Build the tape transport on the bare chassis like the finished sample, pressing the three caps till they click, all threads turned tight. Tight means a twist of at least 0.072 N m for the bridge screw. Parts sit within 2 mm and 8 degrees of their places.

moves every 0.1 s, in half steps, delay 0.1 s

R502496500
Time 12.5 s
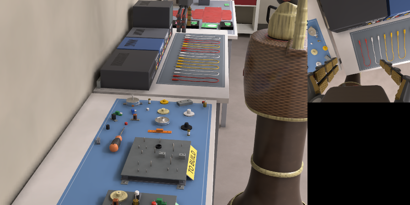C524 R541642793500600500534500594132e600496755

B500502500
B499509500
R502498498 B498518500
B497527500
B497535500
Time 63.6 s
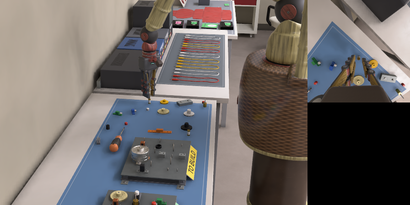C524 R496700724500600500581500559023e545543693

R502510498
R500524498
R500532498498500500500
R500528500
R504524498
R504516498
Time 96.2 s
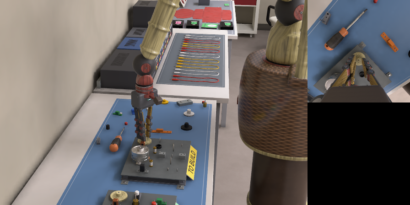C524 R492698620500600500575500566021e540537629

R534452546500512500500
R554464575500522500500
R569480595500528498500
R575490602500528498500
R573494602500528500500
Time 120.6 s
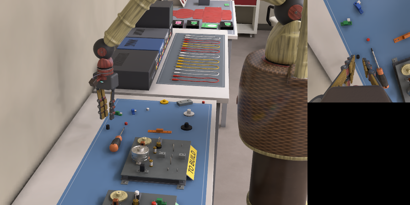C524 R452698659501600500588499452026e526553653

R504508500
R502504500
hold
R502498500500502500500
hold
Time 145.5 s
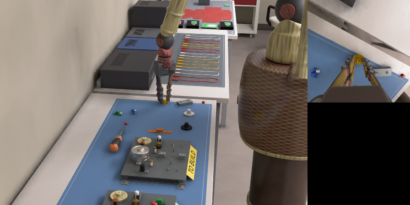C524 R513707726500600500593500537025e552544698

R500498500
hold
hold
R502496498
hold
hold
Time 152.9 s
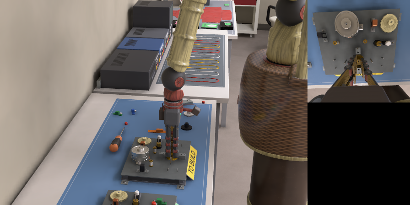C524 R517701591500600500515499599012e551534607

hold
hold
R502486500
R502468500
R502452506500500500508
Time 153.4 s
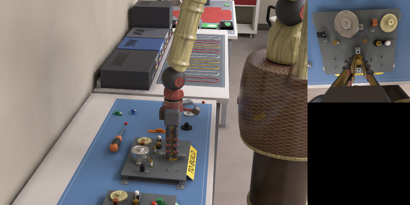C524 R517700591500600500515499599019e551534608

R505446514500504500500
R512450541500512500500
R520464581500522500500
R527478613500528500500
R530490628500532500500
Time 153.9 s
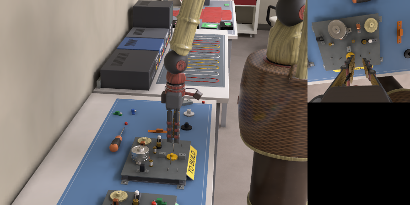C524 R519690603500600500526500597027e555524615

R530496630500536500500
R530498630502536500500
R532498630502536498500
R532498630502534500500
R532498632502534500500
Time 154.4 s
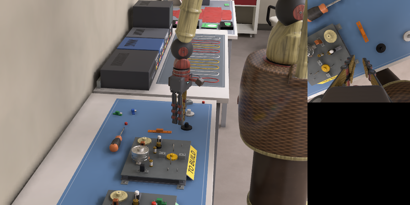C524 R527689637500600499555501583027e556519637

R534498632502536500500
R532498632502536500500
R532498632502534498500
R530502630502534498500
R530510626502534500500
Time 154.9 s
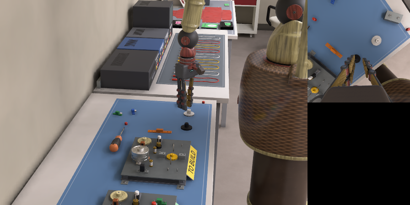C524 R535689671500600499578501562027e560519662

R529522610502530500500
R522534585504522500500
R513540555504514498500
R507536526
R502524508502502500500
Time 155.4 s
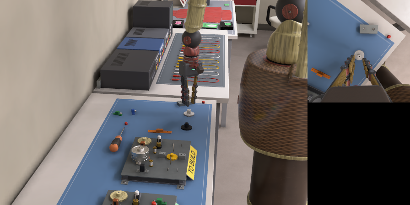C524 R540697693501600499590500544027e561525681

R502512500
hold
R504500500
hold
hold
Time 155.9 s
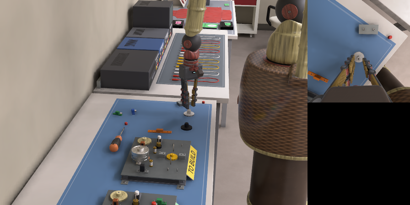C524 R540700693500600500590500544027e560528682

R500498500
hold
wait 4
R502498498
hold
hold
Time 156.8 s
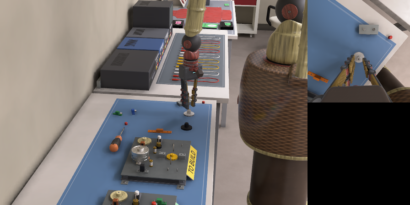C524 R540700693500600500590500544027e560529682

hold
R502512500
R502528500
R502532498
R502522500
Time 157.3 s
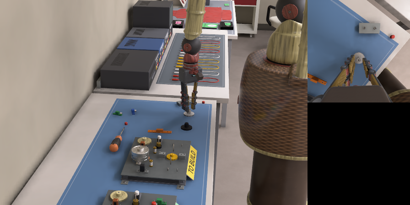C524 R540704693500600500590500544027e558532683

R502510500
hold
hold
R502498498500502500481
R502498500
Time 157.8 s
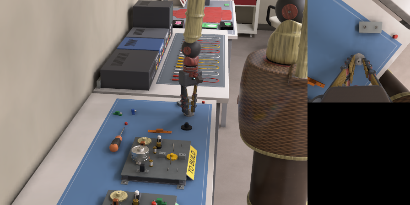C524 R540707693500600500590500544027e557535684

hold
hold
hold
hold
hold
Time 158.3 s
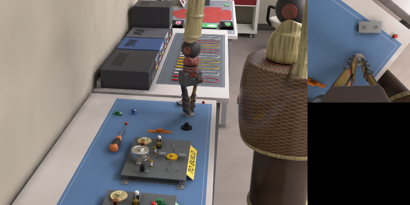C524 R540707693501600500590500544014e557535684

hold
hold
hold
R502476498
R500450492500498500500
R495422472500492500500
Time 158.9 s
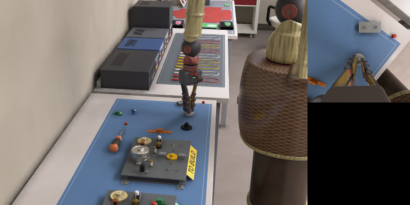C524 R540704693500600500590500544013e557534683

R491412443500486500500
R482426411500478500500
R478454385498472500500
R472480371498468500500
R472492367498468498500
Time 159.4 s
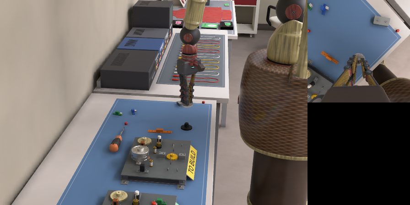C524 R536687672500600501581500559013e562518667

R472498367498468498500
R474498367496468500500
R476498367496468502500
R476498369496468502500
R476498369498468500500
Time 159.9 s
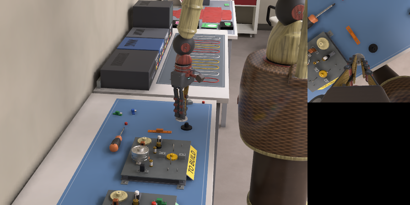C524 R528687638500600501560499580013e558517642

R474498367498468500500
R474500367496466500500
R476500369496466500500
R474498371496468500500
R476500377498470500500
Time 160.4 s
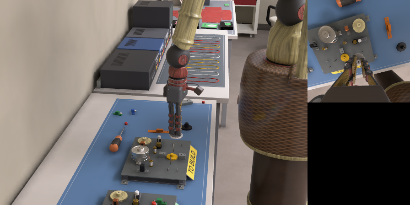C524 R520687603500600501534499594013e557520619

R481506393498474500500
R486510415498480500500
R491514445496486500500
R495514470498492500500
R501512488
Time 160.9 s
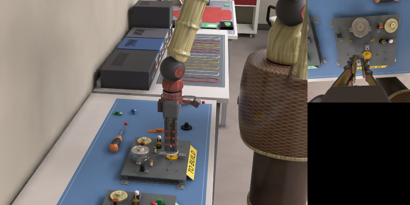C524 R515690581501600501516499599013e556526605

R500506496
R502504500
hold
hold
hold
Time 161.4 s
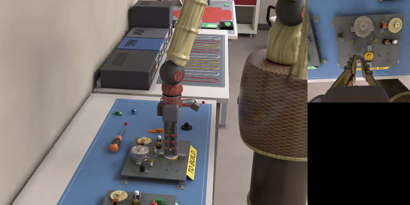C524 R515692580501600501516499599013e555529603

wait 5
R504496504
hold
hold
hold
R502498502498500502500
R502500502
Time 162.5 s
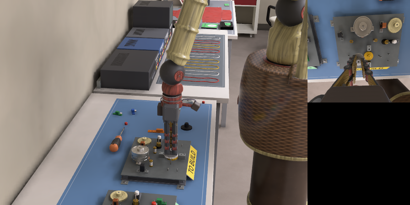C524 R515692580501600501516499599013e555529603

hold
R502500502
R502502502
hold
R502500502
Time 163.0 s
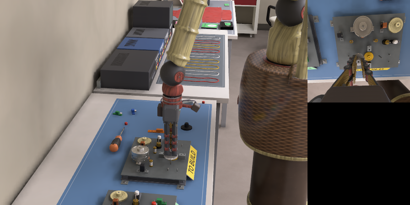C524 R515693581500600500516500599013e555529603

R502502502
R504504502
hold
R502502502
hold
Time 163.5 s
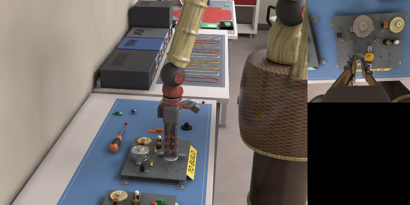C524 R515694580500600499516501599013e554530603

hold
hold
R502504502
R502514502
R504520502
R504520502
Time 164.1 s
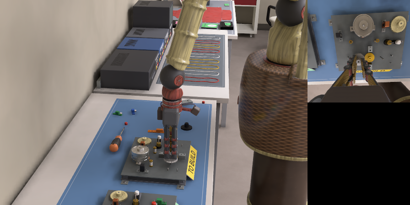C524 R515697580500600500516500599013e554532603

R504516502
R502510502
R502506504
hold
R504500502
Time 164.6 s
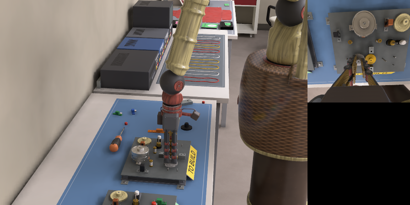C524 R515701580500600500516500599013e552535602

hold
hold
R504498502500500500510
R504498502500500500507
hold
hold
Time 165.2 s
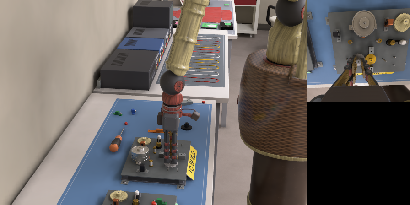C524 R515701580500600500516500599013e552535602

hold
hold
R500494500
R500480502
R502464502500500500506
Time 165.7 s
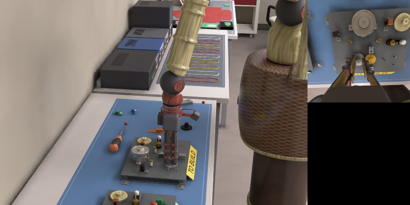C524 R515701581500600500516500599021e552535602

R506450508
R509448522500504500500
R515458557500514500500
R522472589500522500500
R529486612500528500500
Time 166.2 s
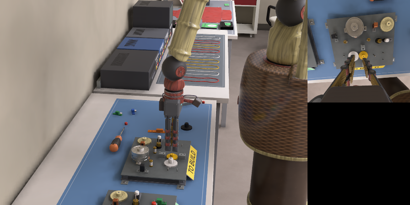C524 R517690588500600500522500598027e556526607

R530492620500530500500
R532496620502530500500
R532498620502530498500
R532498620502530498500
R532498620502530500500
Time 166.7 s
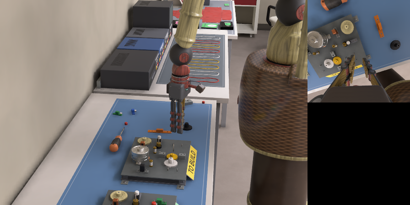C524 R525689619500600499547501588027e556520625

R530498620502530500500
R530500620502530500500
R530508616502528500500
R529518606502526498500
R522530581502520498500
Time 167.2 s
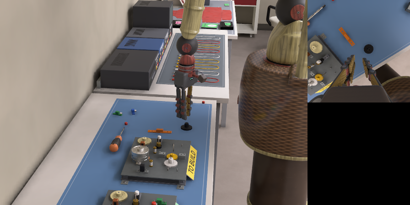C524 R532690650500600499569501573027e557519647

R515538557502514500500
R511536531502508500500
R505528514
R504516504
R504508502
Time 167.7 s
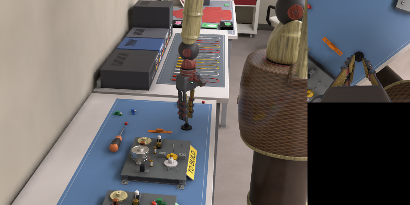C524 R535699660501600499575500566027e553526657

hold
R502498502
hold
hold
R500516500
R500530500
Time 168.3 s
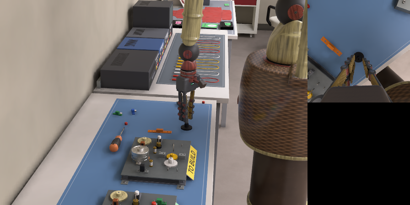C524 R535700660500600500575500566027e552528658

R504534500500502500500
R502524502
hold
hold
R504496500
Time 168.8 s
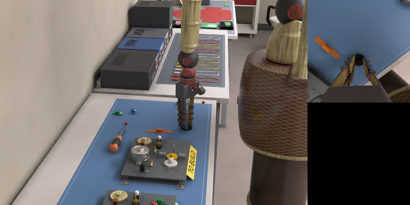C524 R535707660501600500576500565027e549534658

hold
R502498500500500500481
hold
hold
hold
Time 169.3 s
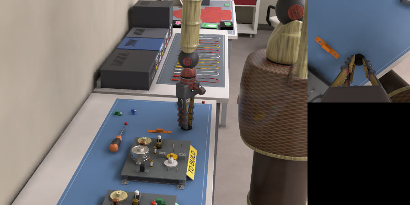C524 R535707660500600500576500565027e549534658

hold
hold
hold
hold
hold
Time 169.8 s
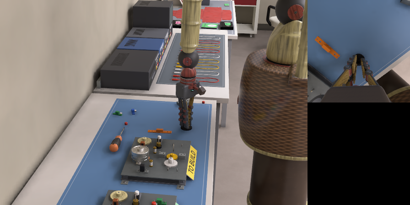C524 R535707660500600500576500565013e549534658

hold
R502480500e514486497
R500458498500498502500e526470491
R497432484500494502500
R494418466500490500500
R485426435500484498500
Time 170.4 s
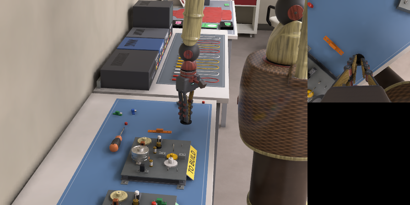C524 R534697658499600500574501567013e554527656

R476444409500476498500
R471468392500472498500
R467484386498470500500
R470496384496470500500
R471498386496470500500
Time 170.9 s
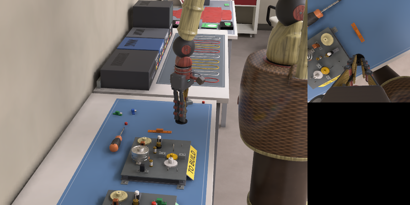C524 R527687633500600501557499582013e559518638

R473500391498472500500
R477502399498472500500
R480506415498476500500
R485510433498482500500
R490514457498490500500
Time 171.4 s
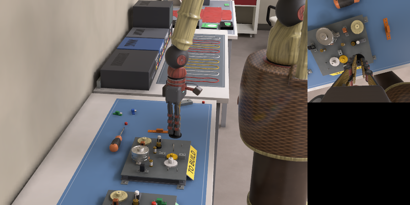C524 R520688607500600501536499593013e557521621

R495512476498494502500
R498510492
R502506498
hold
R502500500
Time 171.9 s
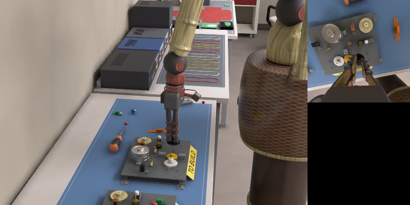C524 R518692603500600500533500595013e555525616

hold
hold
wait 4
R504498502
R504500502498500498500
hold
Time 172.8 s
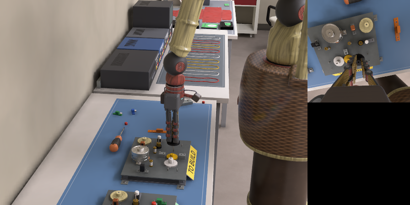C524 R518692602500600500532500595013e555526616

R502500500
R504502500
R504502500
R502502502
R502502502
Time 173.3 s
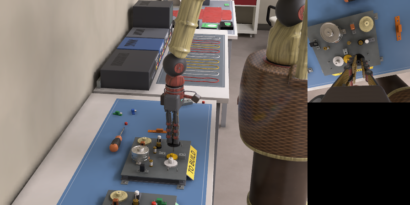C524 R519693602501600500533500595013e554527616

R502502502
R504500500
R504500500
hold
hold
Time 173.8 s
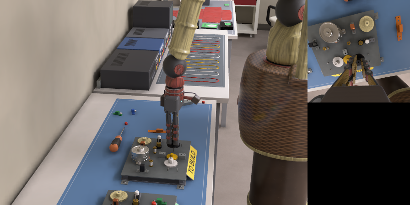C524 R518695602501600500533500595013e553528616

hold
R502506502
R504516502
R502520502
R504518502
R504514500
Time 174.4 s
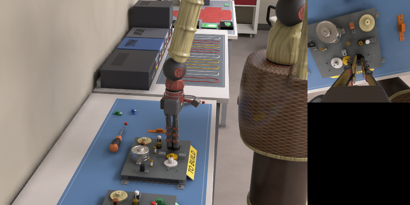C524 R518698602501600500532500595013e552530616

R504510500
R502506502
R502504502
hold
hold
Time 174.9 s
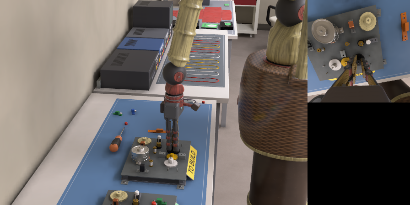C524 R518701602501600500532500595013e550533615

R504500500500500500510
R504500500500500500507
hold
hold
hold
hold
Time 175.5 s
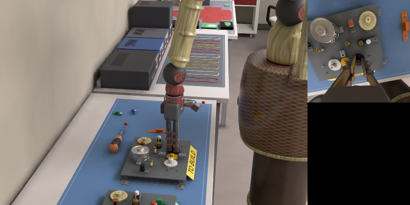C524 R519702602501600500533500595020e550533615

R502484502
R502470502
R500454504
R500446508
R491446528500508500503
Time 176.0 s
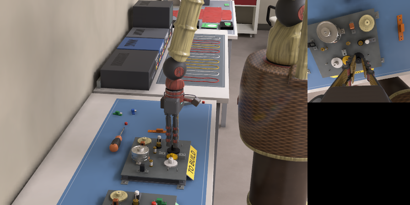C524 R518695603501600500532500595021e552529616

R475454563500520500500
R462466592500530500500
R455480610500534500500
R454490616502536500500
R454496616502536500500
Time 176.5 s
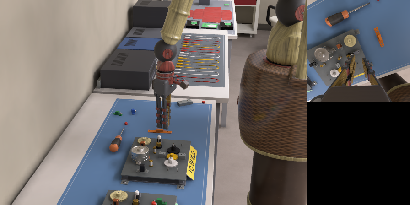C524 R510686623501600499553501585024e553522629

R454498614502536500500
R454498614502536500500
R452498614502536500500
R452496616502538500500
R452496616502538502500
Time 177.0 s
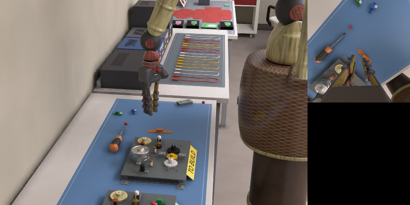C524 R497686653501600499577500563024e548525648

R454498616502536502500
R454500614504536500500
R452502614504536500500
R455512610502536502500
R459526602502532502500
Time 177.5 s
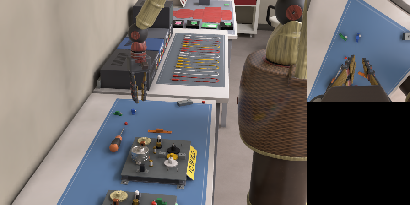C524 R484687683501600499594500535024e543531666

R468542583502526500500
R479554553502516500500
R491552528502508502500
R498538510502504502500
R502522500
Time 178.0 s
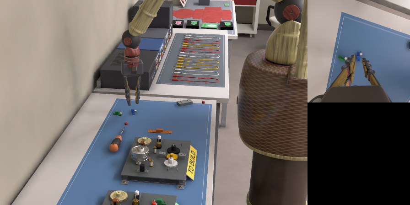C524 R477699699501600499598499518024e538545677

R502510498
R502504500
hold
hold
R502498500
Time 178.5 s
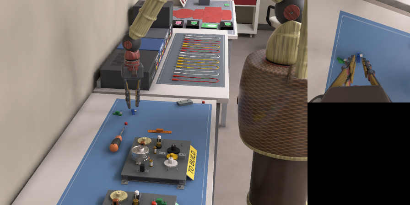C524 R477702699500600500598500518024e537548677

hold
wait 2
R502510500
R502522498
R504524498
R502518500
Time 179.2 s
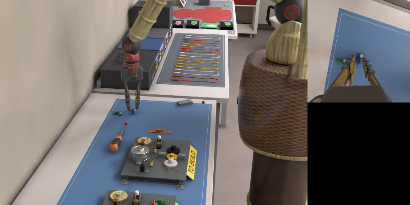C524 R477705698501600500598500518024e536551677

hold
hold
R504496500
hold
R502498502500500502476
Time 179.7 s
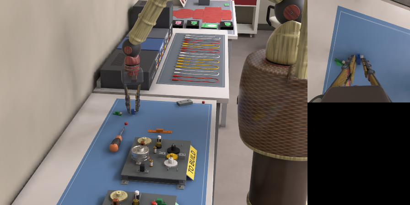C524 R477707698500600500598500518024e535553678

hold
hold
hold
hold
hold
